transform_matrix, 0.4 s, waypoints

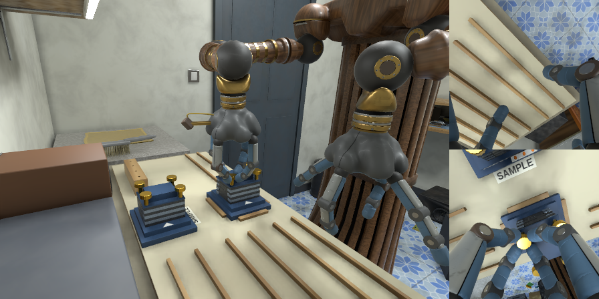R 658 148 127, -7 -8 -99, -89 -44 9, 20, tips 0 -21 177, 21 0 177, 0 19 177, -19 0 177. L 531 409 114, 0 0 -100, -100 -6 0, 88, tips 0 54 179, 146 0 158, 0 -54 179, -146 0 157. Camera 951 687 391, -42 -85 -31, -90 44 2
right matrix: 0.445 -0.893 -0.067 0.658 -0.895 -0.441 -0.075 0.148 0.038 0.093 -0.995 0.127; gripper: 0.020; thumb: 0.000 -0.021 0.177; index: 0.021 0.000 0.177; middle: 0.000 0.019 0.177; ring: -0.019 0.000 0.177
left matrix: 0.058 -0.998 0.001 0.531 -0.998 -0.058 -0.005 0.409 0.005 0.000 -1.000 0.114; gripper: 0.088; thumb: 0.000 0.054 0.179; index: 0.146 0.000 0.158; middle: 0.000 -0.054 0.179; ring: -0.146 0.000 0.157

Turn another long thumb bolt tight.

right matrix: -0.297 -0.952 -0.069 0.658 -0.951 0.302 -0.071 0.148 0.089 0.045 -0.995 0.128; gripper: 0.005; thumb: 0.000 -0.014 0.174; index: 0.010 0.000 0.171; middle: 0.000 0.011 0.172; ring: -0.009 0.000 0.172
left matrix: 0.058 -0.998 0.000 0.531 -0.998 -0.058 -0.004 0.409 0.004 0.000 -1.000 0.114; thumb: 0.000 0.055 0.179; index: 0.146 0.000 0.157; ring: -0.146 0.000 0.158
